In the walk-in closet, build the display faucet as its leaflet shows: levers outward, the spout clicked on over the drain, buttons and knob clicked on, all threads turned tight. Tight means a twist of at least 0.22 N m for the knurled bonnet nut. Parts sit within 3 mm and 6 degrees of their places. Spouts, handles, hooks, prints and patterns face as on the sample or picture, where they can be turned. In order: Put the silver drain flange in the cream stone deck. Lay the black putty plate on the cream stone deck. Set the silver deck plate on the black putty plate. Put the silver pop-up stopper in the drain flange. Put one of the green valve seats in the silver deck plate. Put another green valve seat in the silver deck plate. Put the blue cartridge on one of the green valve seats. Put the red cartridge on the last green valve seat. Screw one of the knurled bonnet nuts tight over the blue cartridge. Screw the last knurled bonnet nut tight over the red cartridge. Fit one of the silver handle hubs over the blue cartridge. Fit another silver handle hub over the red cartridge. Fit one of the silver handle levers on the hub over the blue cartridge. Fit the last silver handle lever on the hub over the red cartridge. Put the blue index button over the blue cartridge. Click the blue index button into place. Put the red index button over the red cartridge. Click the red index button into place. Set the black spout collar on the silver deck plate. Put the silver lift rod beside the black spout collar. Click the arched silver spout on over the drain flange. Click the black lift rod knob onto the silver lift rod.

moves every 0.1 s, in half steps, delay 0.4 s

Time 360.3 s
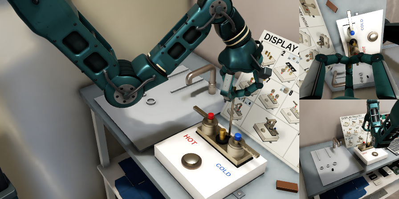C537 R550625416498600500401498515001t500492636i509505636m493504636e482607405

hold
R500504500
R500506500
R500508500
R500508500
R500510500
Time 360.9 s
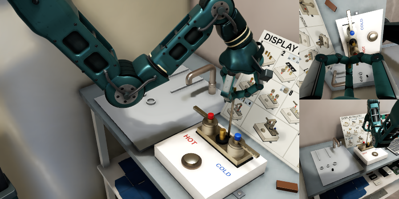C537 R550626415496600501401496515001t500492636i509505636m493504636e482607405

R500512500
R500514500
R500514500
R500514500
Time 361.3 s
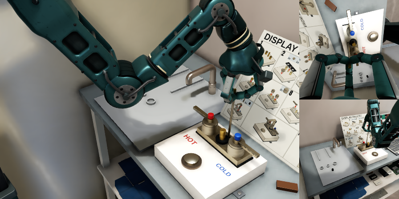C537 R550627415496600501401496515001t500492636i509505636m493504636e482607405

R500514500
R500514500
R500514500
R500512500
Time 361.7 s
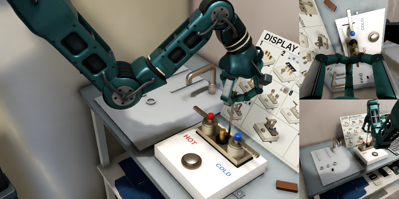C537 R550629415497600501401496515001t500492636i509505636m493504636e481608405

R500512500
R500512500
R500514500
R500514500
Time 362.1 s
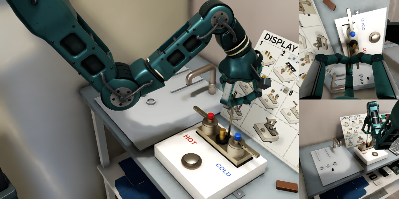C537 R550631415496600501401496515001t500492636i509505636m493504636e480608404

R500514500
R500514500
R500514500
R500514500
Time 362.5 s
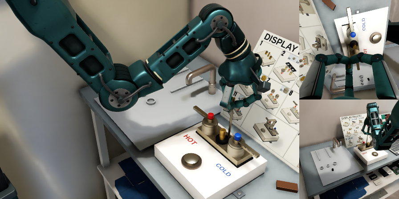C537 R550633415497600501401496515001t500492636i509505636m493504636e479609404

R500512500
R500512500
R500512500
R500514500
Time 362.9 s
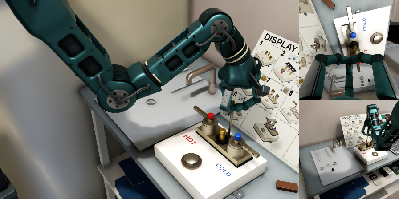C537 R550636415496600501401496515001t500492636i509505636m493504636e478610404

R500514500
R500514500
R500514500
R498514501
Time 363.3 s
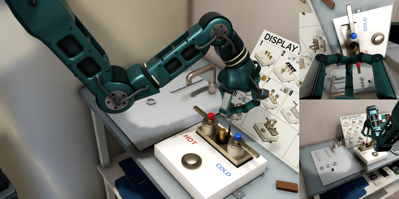C537 R550638415496600501401496515001t500492636i509505636m493504636e477610404

R498514501
R500512500
R502510499
hold
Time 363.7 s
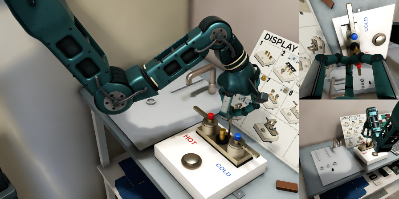C537 R550641415496600501401496515001t500492636i509505636m493504636e476610404

hold
hold
Rt500506495i491495493m510495492
Rt500500499i499500500m501500500
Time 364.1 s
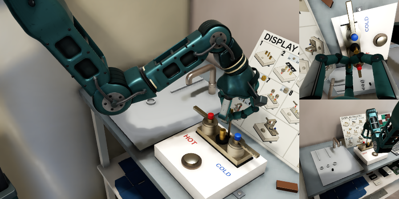C537 R550643415496600501401496515001t500492636i509505636m493504636e475611403

Rt500499500i501500500m499500500
Rt500498500i501501500m498501500
Rt500498500i502501500m498501500
Rt500497500i502501500m498501500
Rt500495500i504502500m496502500
Ri503501500
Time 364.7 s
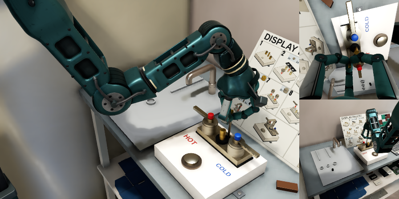C537 R550643415496600501401496515003t500491636i510506637m492505637e475611403

hold
hold
hold
hold
hold
